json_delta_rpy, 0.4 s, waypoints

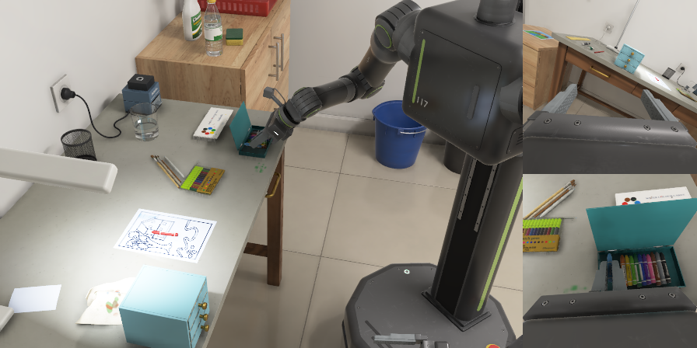R 355 -465 37, 49 -49 -72, -71 -71 1, 7. L 543 307 37, 80 -60 -7, -54 -77 35, 110. Camera 1029 705 926, -41 -69 -60, -86 51 -1

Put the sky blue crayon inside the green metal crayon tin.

{"right": {"position": {"x": 1.3, "y": -0.8, "z": -17.9}, "rotation": {"roll": 0.0, "pitch": -0.1, "yaw": 0.0}, "grip": 0.00}, "left": {"position": {"x": -0.1, "y": 0.1, "z": 0.1}, "rotation": {"roll": 0.0, "pitch": -0.1, "yaw": 0.0}}}
